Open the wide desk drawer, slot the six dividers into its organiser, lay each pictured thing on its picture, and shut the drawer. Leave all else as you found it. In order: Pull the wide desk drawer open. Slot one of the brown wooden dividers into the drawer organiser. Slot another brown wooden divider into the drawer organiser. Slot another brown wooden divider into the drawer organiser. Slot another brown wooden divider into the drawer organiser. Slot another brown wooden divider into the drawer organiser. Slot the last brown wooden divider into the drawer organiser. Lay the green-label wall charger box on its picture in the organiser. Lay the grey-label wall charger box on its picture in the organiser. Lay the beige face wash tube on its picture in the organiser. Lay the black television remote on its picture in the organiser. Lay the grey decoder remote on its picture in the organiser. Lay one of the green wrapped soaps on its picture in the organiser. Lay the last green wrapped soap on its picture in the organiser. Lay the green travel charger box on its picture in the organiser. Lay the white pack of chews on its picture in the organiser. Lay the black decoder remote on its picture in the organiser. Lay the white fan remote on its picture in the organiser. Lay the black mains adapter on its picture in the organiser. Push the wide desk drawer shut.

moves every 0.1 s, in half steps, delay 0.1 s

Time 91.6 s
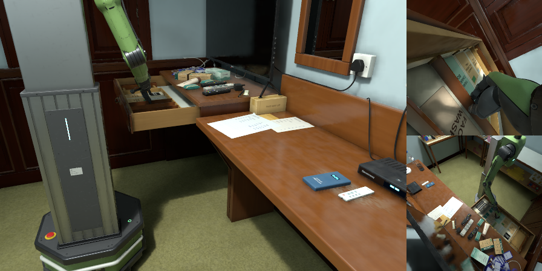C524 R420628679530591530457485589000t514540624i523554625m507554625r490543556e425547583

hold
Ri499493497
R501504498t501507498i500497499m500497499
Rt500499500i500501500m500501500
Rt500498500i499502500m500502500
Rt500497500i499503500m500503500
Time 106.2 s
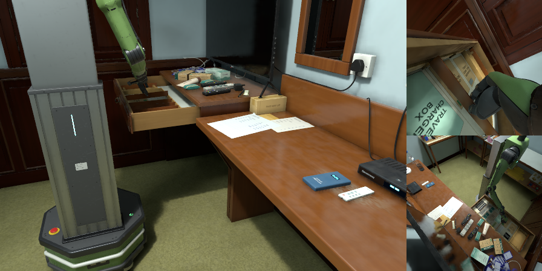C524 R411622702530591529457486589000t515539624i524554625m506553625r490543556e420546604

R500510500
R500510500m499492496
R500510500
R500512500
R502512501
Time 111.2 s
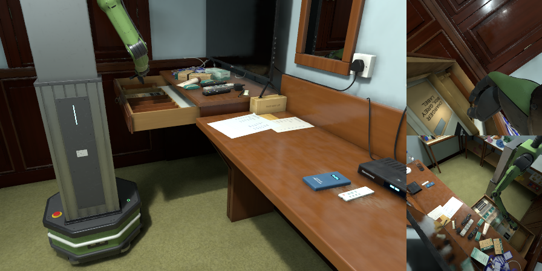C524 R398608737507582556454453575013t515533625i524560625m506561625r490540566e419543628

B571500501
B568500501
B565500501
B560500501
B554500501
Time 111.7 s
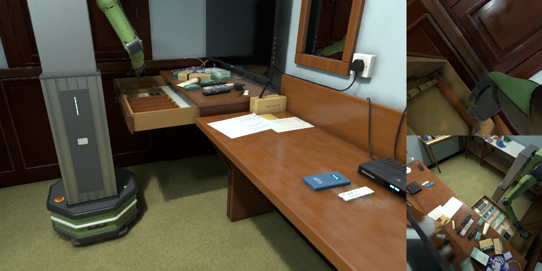C524 R383609774507582556454453575013t515533625i524560625m506561625r490540566e404543667

B546500501
B537500501
B527500500
B516500500
hold
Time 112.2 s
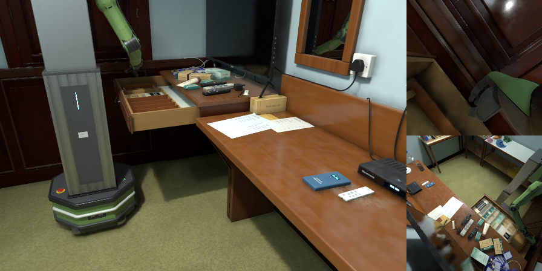C524 R377609790507582556454453575013t515533625i524560625m506561625r490540566e398543683

hold
hold
hold
hold
R502522497
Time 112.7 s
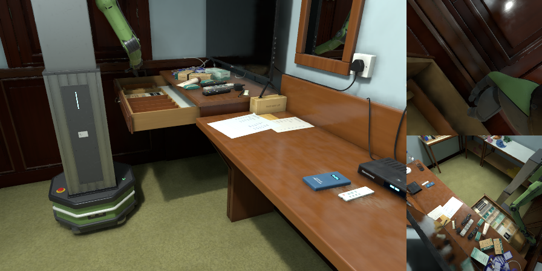C524 R377608790507582556454453575013t515533625i524560625m506561625r490540566e398543684

R505544491500502500500
R506558490501502498500
R507558492
R504550493500502496500
R504544493499502495500
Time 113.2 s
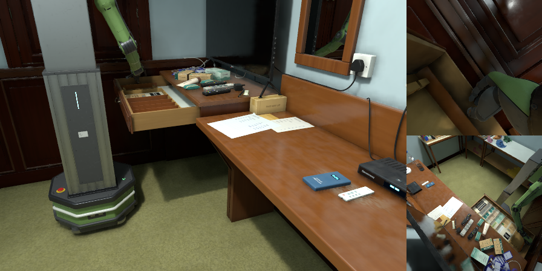C524 R378618789508581559454451574012t515533625i524560625m506560624r490540566e392545687

R503548495496502495500
R500526507499500497500
R498516499499500497500
R497510498500500496500
R498508499
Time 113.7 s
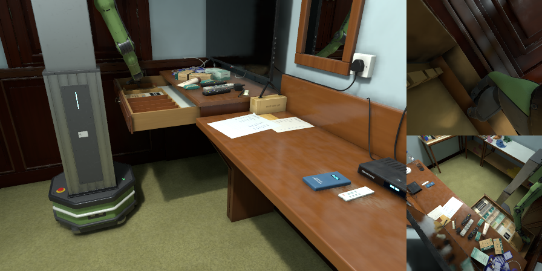C524 R379627788511581558453453575013t515533625i524560625m506561625r490540566e387547693

hold
hold
Rt500505499i500497500m500496500
Rt500506499i500496500m500495500
Rt500506500i500496500m500495500
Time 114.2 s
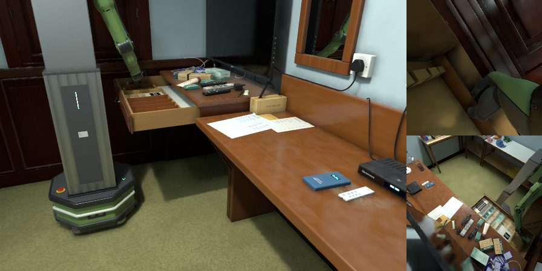C524 R379628788512581558452454574009t515535624i524559625m506559625r490540566e386547694

Ri500496500m500495500
Rt500498500i500496500m500495500
Rt500502499i499500500m500499499
Rt501509497i499498499m500498498
Rt501516495i499496498m500496497r500500497
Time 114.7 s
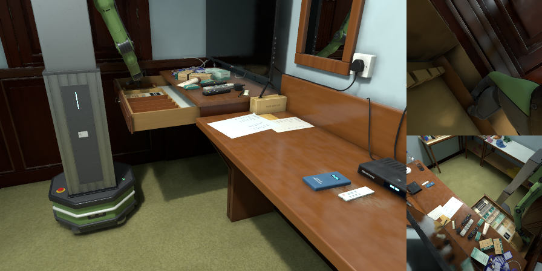C524 R379627788512581558452454575003t515536624i524555625m506554626r490540566e386547693

Rt502518493i499493497m500493496
Rt501516494m499492496r500500497
Ri498492497r500500497
hold
Rr500500497
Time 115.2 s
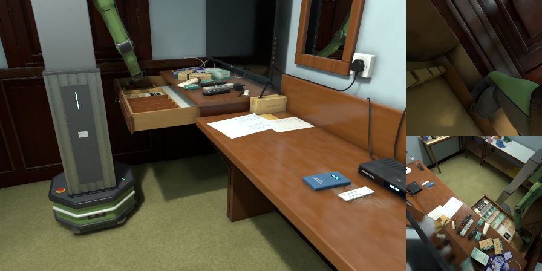C524 R379628788512581558452454575000t515540624i524555625m506555625r490540561e386547693

R500498500
R500490500501500503500r500501497
R502478501500500504500
R503470499499500506500
R501462498498500508500r500501499
R501452498498500508500
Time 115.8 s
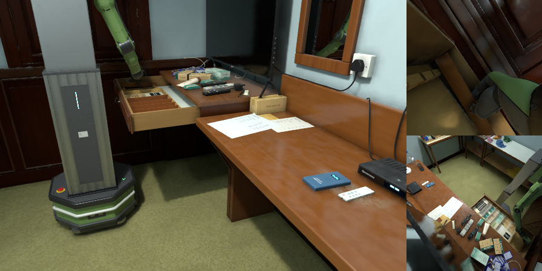C524 R379624788510581557453453575000t515540624i523555625m506555625r490541557e389546690

R503440499498500508500
R500430500496500507500r500501499
R496424502495500504500
R488424505493500496500
R481424505493500489500
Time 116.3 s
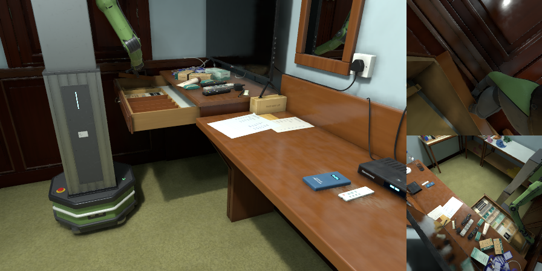C524 R379606788505584554456454577000t515540624i523555625m506554625r490543556e403541681

R474424501491500483500
R475430495492500482500
R480444491493500484500
R487462490495500488500
R494480494
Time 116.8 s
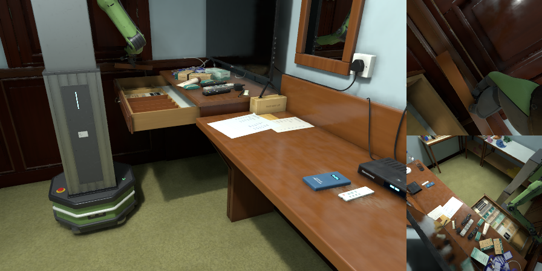C524 R374589787517586547451466580000t515540624i523555625m506554625r490543556e408538680

hold
R500500500500500500500
hold
R496502500499500497500
R483508493498496492500
R470516487497492485500t500514495
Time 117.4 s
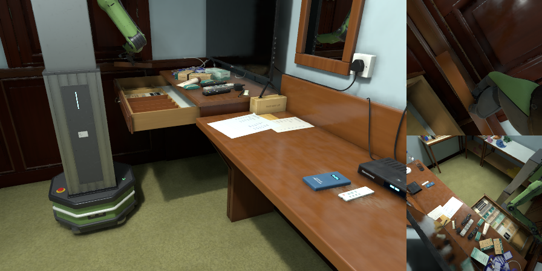C524 R373588786519586547450468580000t515540624i523555625m506554625r490543556e407538680

R467520485495490481500
R469518486496490484500
R481510489496494491500
hold
R498500499
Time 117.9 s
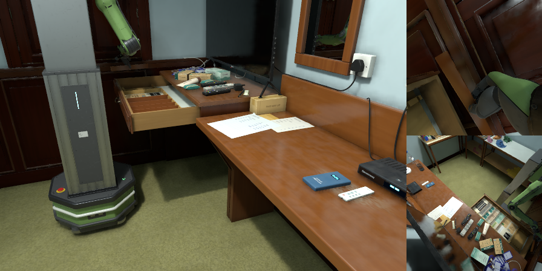C524 R367592783527585546441477577000t515540624i523554625m506554625r490543556e399543678

hold
B499500499
B491500492
B477500478
R505498496 B462501461
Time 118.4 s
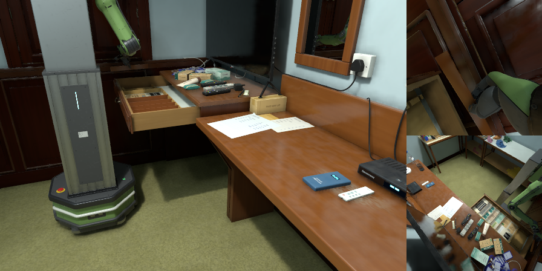C524 R367592782527585545441478578000t515540624i523554625m506554625r490543556e400543676

B450502447
R506494490 B443503441
B442503442
B447503447
B457502457
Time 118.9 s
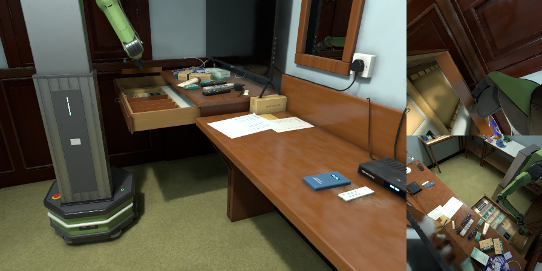C524 R399592748534585540456477587000t515540624i523554625m506554625r490543556e412543639

B472501472
R498502508t499515494m500494497 B487501488
R497504510498500499500
R497504510
hold
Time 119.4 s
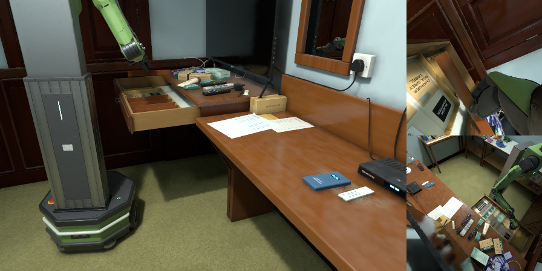C524 R412592728538585537464477590000t515540624i523554625m506554625r490543556e415543618

hold
hold
R480506498497494494500 B500500500
R462522498493490489500
R450554498491488488500
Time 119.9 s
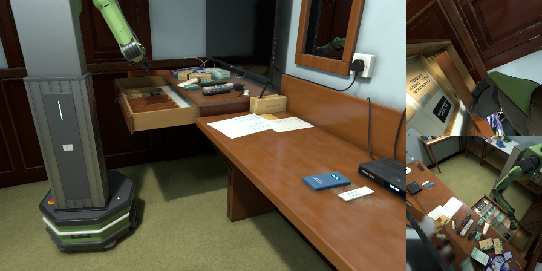C524 R411592729539585536462479590000t515540624i523554625m506554625r490543556e413544619

R453582498492488490500
R464592498495492497500
R482586499497496501500
R494572499
R498556499
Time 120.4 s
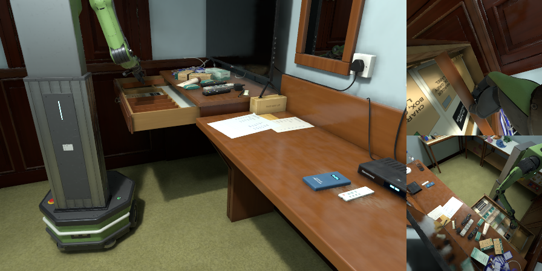C524 R401611729541584535454487588000t515540624i523554625m506554625r490543556e399549623

R498532499
R498510499
hold
hold
hold
hold
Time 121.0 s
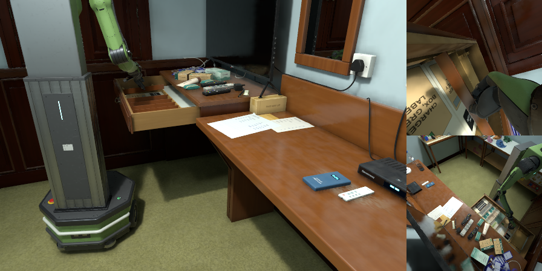C524 R401619729541584535454486588000t515540624i523554625m506554625r490543556e397550625

R501500498497502501500
R500502496495504501500
R501506498495502501500
R500510500
R500512500
R498510499
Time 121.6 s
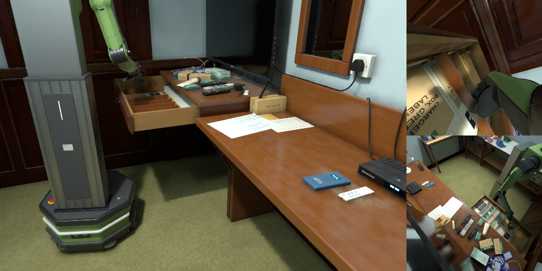C524 R401620728541586531455489589000t515540624i523554625m506554625r490543556e396550626

R498506499
R498508499
R498508499
R498510499
R500510500
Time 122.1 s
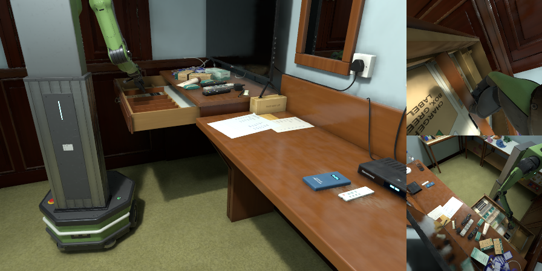C524 R401623728541586531455489589000t515540624i523554625m506554625r490543556e396550627

R500512500
R500512500
R500512500
R500510500
R500510500t500514495m500494498
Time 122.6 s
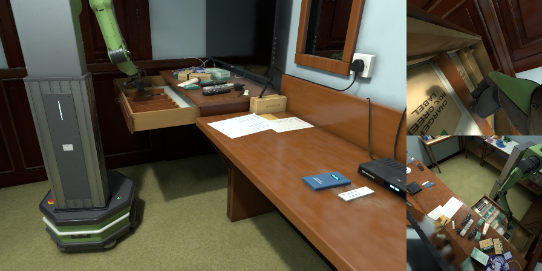C524 R401626728541586532455489589000t515540624i523554625m506554625r490543556e395550628

R500512500
R500514500
R500512500
R499508502
hold
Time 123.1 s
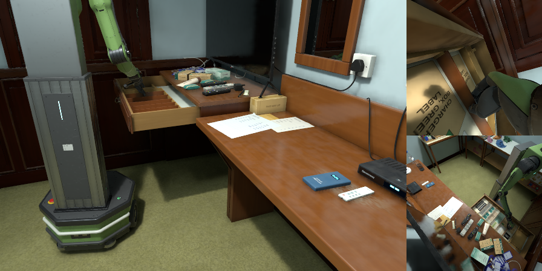C524 R401628728540586532455489589000t515540624i523554625m506554625r490543556e394551630

R500504500
hold
hold
R500500500
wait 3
R500500500
hold
hold
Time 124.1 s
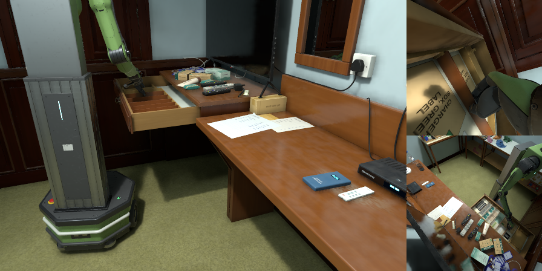C524 R401628728540586531455489589000t514540624i523554625m506554625r490543556e394551630

hold
Rt501511496i499494498m499495497
Rt500504499i500498499m500498499
Rt500499500i500501500m500501500
Rt500498500i500502500m500502500
Rt500497500i500503500m500503500
Rt500496500i500504500m500504500
Rm500505500r500500501
Rt500497500r500498505
